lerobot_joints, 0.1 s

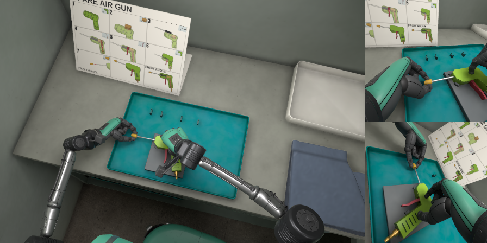R joints 64 0 -84 78 44 -56 29, 431 216 62, 0 0 -100, 60 80 0, 23, tips 15 20 125, 15 74 125, 6 43 74, -10 40 66, -22 39 60. L joints -12 42 16 93 88 -53 -3, 439 369 34, 9 -67 -74, -99 -14 0, 1, tips 15 -36 124, 16 -59 125, 7 -45 62, -10 -43 56, -22 -42 51. Torso joints 328. Camera 159 75 1087, 35 12 -93, 33 -94 0
{"right_j1.pos": 64.2, "right_j2.pos": -0.1, "right_j3.pos": -84.1, "right_j4.pos": 78.5, "right_j5.pos": 43.6, "right_j6.pos": -56.2, "right_j7.pos": 29.4, "right_grip.pos": 24, "right_thumb_x.pos": 15.0, "right_thumb_y.pos": 20.4, "right_thumb_z.pos": 124.9, "right_index_x.pos": 15.4, "right_index_y.pos": 73.9, "right_index_z.pos": 125.4, "right_middle_x.pos": 6.2, "right_middle_y.pos": 43.3, "right_middle_z.pos": 74.2, "right_ring_x.pos": -9.8, "right_ring_y.pos": 40.2, "right_ring_z.pos": 66.1, "right_little_x.pos": -21.5, "right_little_y.pos": 38.8, "right_little_z.pos": 59.7, "left_j1.pos": -12.3, "left_j2.pos": 42.1, "left_j3.pos": 15.8, "left_j4.pos": 93.5, "left_j5.pos": 88.1, "left_j6.pos": -52.8, "left_j7.pos": -2.6, "left_grip.pos": 1, "left_thumb_x.pos": 15.1, "left_thumb_y.pos": -36.2, "left_thumb_z.pos": 124.0, "left_index_x.pos": 15.9, "left_index_y.pos": -59.1, "left_index_z.pos": 125.2, "left_middle_x.pos": 6.9, "left_middle_y.pos": -44.9, "left_middle_z.pos": 62.3, "left_ring_x.pos": -10.2, "left_ring_y.pos": -43.4, "left_ring_z.pos": 55.7, "left_little_x.pos": -21.8, "left_little_y.pos": -41.8, "left_little_z.pos": 50.9, "t1.pos": 328.0}

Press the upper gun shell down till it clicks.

{"right_j1.pos": 64.2, "right_j2.pos": -0.1, "right_j3.pos": -84.1, "right_j4.pos": 78.6, "right_j5.pos": 43.6, "right_j6.pos": -56.2, "right_j7.pos": 29.4, "right_grip.pos": 24, "right_thumb_x.pos": 14.8, "right_thumb_y.pos": 20.1, "right_thumb_z.pos": 124.9, "right_index_x.pos": 15.3, "right_index_y.pos": 73.7, "right_index_z.pos": 125.5, "right_middle_x.pos": 6.1, "right_middle_y.pos": 43.0, "right_middle_z.pos": 74.2, "right_ring_x.pos": -10.0, "right_ring_y.pos": 40.2, "right_ring_z.pos": 65.8, "right_little_x.pos": -21.3, "right_little_y.pos": 38.9, "right_little_z.pos": 59.7, "left_j1.pos": -13.5, "left_j2.pos": 42.6, "left_j3.pos": 15.5, "left_j4.pos": 94.6, "left_j5.pos": 88.4, "left_j6.pos": -50.7, "left_j7.pos": -1.1, "left_grip.pos": 0, "left_thumb_x.pos": 16.7, "left_thumb_y.pos": -47.8, "left_thumb_z.pos": 120.0, "left_index_x.pos": 17.9, "left_index_y.pos": -46.6, "left_index_z.pos": 121.0, "left_middle_x.pos": 6.8, "left_middle_y.pos": -44.4, "left_middle_z.pos": 62.5, "left_ring_x.pos": -10.4, "left_ring_y.pos": -42.9, "left_ring_z.pos": 55.9, "left_little_x.pos": -21.4, "left_little_y.pos": -41.8, "left_little_z.pos": 50.9, "t1.pos": 327.5}
